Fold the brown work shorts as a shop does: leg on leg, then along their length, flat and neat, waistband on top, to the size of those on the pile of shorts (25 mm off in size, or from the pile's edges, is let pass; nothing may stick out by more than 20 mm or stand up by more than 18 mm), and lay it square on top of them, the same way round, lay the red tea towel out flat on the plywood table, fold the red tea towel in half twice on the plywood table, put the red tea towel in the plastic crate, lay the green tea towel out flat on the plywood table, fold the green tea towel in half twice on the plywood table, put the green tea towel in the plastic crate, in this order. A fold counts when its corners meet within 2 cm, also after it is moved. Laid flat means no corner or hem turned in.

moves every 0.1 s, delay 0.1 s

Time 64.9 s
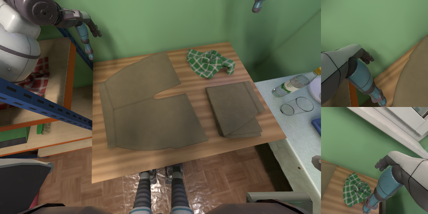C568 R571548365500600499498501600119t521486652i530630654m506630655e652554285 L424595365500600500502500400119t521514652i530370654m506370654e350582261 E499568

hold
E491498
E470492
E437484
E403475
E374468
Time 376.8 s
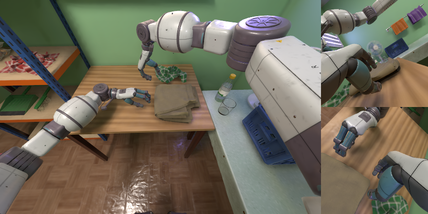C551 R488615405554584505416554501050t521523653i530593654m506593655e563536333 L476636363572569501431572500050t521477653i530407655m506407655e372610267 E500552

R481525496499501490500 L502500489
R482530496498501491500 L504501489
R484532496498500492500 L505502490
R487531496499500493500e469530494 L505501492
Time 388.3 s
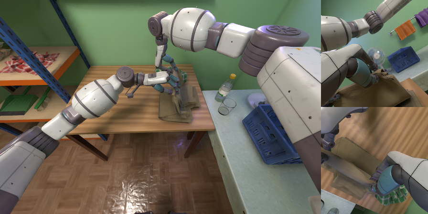C551 R520603403572569500431572499002t522539654i531562655m506561654e578539331 L521603357572569500431572500003t521455653i533432654m507431655e382605285 E500552

R523474502e516484496 L524475500
R524474502 L524475499
R524475501 L524474499
R524475501 L525475499
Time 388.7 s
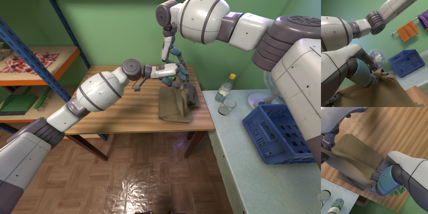C551 R530593404572569500431572499002t522539654i531562655m506561654e585534329 L530593357572569500431572500003t521455653i533432654m507431655e387601292 E500552

R524474501 L525475500e512485520
R525474502 L525474500
R524472502 L524472500
R524472502e513484494 L524472500
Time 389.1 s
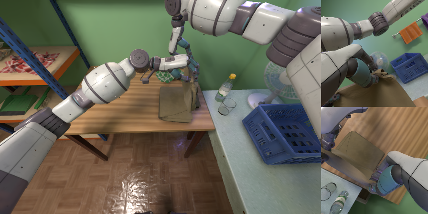C551 R540583404572569500431572499002t522539654i531562655m506561654e592529327 L540583358572569500431572500003t521455653i533432654m507431655e392595300 E500552

R524473501e514485493 L525474499
R526477501e514486493 L526478500
R527485501 L528484499
R529490502 L530490500
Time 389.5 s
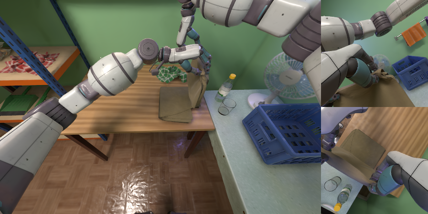C551 R549573405572569500431572499002t522539654i531562655m506561654e598524325 L550574358572569500431572500003t521455653i533432654m507431655e399590308 E500552

R531495502 L532495500
R532496502 L533497501e523493514
R532497502 L532497500
R529497501 L528497500
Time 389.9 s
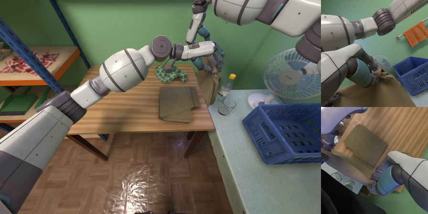C551 R562571405572569500431572499002t522539654i531562655m506561654e605523321 L563572359572569499431572500003t521455653i533432654m507431655e408587313 E500552

R522498501 L522499499
R515499501 L516499499
R507499501 L508499500
hold
